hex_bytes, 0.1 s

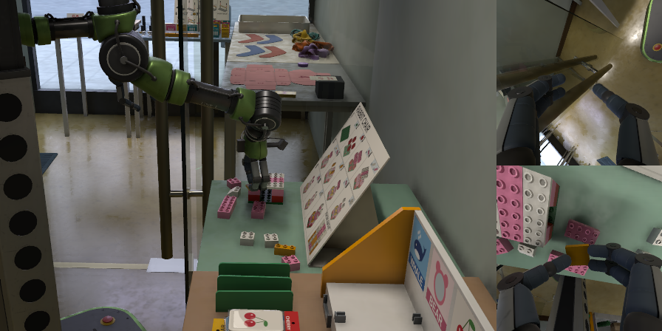R 25 601 1347, -1 100 -1, 31 0 -95, 21, tips 0 -19 128, 12 19 130, -12 19 130. L -306 470 1678, 49 85 21, -78 53 -34, 41, tips 0 29 145, 12 -28 147, -12 -28 147. Base. Camera 1436, 1 37 93, 100 -2 0

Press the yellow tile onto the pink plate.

8587047FF8127FF8E7F2F800800800800800800800800800800800800800800800AD1800800800800800800800800800800800800
